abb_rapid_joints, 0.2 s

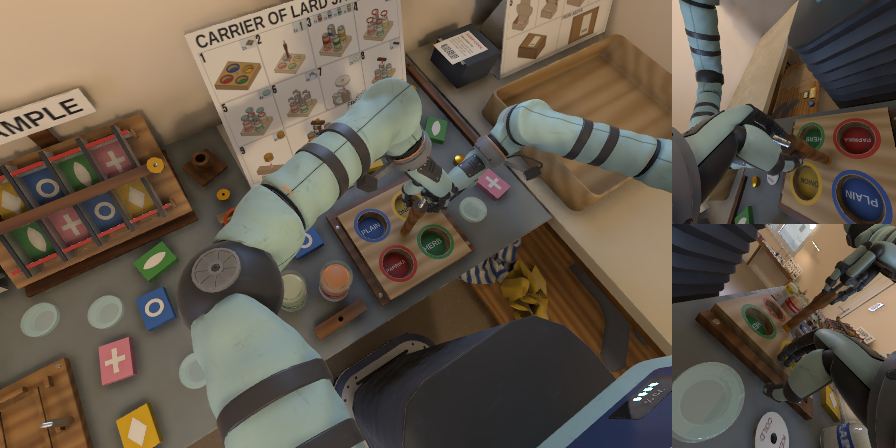R joints 30 53 -39 93 124 -71 -53, 417 -188 32, 0 22 -98, -1 98 22, 36, tips 13 15 104, 18 63 105, 3 64 105. L joints 81 21 -73 76 139 -86 -49, 401 -77 141, 1 0 -100, 73 69 0, 14, tips 14 -21 104, 13 -58 105, 5 -38 53. Torso joints 279. Base. Camera 255 210 656, 33 -25 -91, -51 -86 6
T_ROB_R: MoveAbsJ [30.4,53.2,-39.0,93.4,123.9,-70.5,-53.3], vmax, fine, tool0;
T_ROB_R: g_MoveTo 36.0;
T_ROB_R: Set_thumb [12.7,15.1,104.1];
T_ROB_R: Set_index [18.0,63.4,105.3];
T_ROB_R: Set_middle [3.4,64.0,105.1];
T_ROB_L: MoveAbsJ [81.4,21.1,-73.2,75.7,138.9,-85.7,-49.1], vmax, fine, tool0;
T_ROB_L: g_MoveTo 14.2;
T_ROB_L: Set_thumb [13.6,-21.1,104.4];
T_ROB_L: Set_index [13.3,-58.3,104.5];
T_ROB_L: Set_middle [5.2,-37.6,52.6];
Set_torso [279.5];
Set_base [0.0,0.0,0.0];

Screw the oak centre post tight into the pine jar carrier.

T_ROB_R: MoveAbsJ [30.6,52.8,-39.6,93.0,123.2,-70.5,-52.9], vmax, fine, tool0;
T_ROB_R: g_MoveTo 39.3;
T_ROB_R: Set_thumb [12.9,15.2,104.0];
T_ROB_R: Set_index [18.5,63.5,105.4];
T_ROB_R: Set_middle [3.4,70.1,107.2];
T_ROB_L: MoveAbsJ [80.3,26.9,-74.7,85.7,127.3,-70.1,-34.2], vmax, fine, tool0;
T_ROB_L: g_MoveTo 16.7;
T_ROB_L: Set_thumb [13.5,-19.8,104.3];
T_ROB_L: Set_index [13.3,-60.3,104.5];
